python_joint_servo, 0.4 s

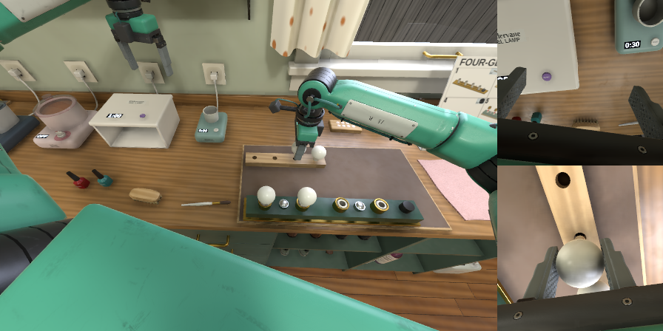R joints 86 18 -85 97 -94 94 -23, 552 6 934, 1 0 -100, 98 21 1, 43. L joints 126 66 -109 93 105 -103 26, 556 468 1119, 0 0 -100, 0 -100 0, 110. Torso joints 584. Base. Camera 127 26 1368, 58 20 -79, 32 -95 0
right.servo_j([1.499, 0.314, -1.481, 1.699, -1.642, 1.641, -0.402])
right.gripper.move(0.043)
left.servo_j([2.195, 1.154, -1.911, 1.624, 1.828, -1.791, 0.457])
left.gripper.move(0.110)
torso.move(0.584)
base.move(0.000, 0.000, 0.000)

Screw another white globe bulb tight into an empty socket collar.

right.servo_j([1.588, 0.333, -1.421, 1.730, -1.537, 1.724, -1.221])
right.gripper.move(0.038)
